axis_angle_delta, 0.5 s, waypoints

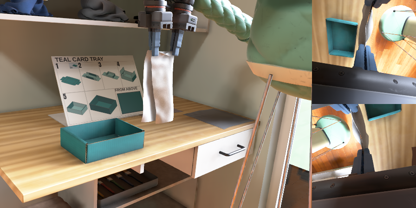R 538 -150 1139, 1 15 -99, 99 -14 -1, 3. L 548 -59 1139, -2 -5 -100, -99 17 1, 2. Base. Camera -83 670 1221, 62 -74 -25, -75 -65 7

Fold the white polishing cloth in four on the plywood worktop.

right position: 4.0 5.6 0.0; rotation: 0.12 -0.34 0.93 1.5; gripper: 0.0
left position: 4.1 5.5 0.0; rotation: -0.05 0.00 1.00 1.1; gripper: 0.0
base: 0.0 0.0 0.0
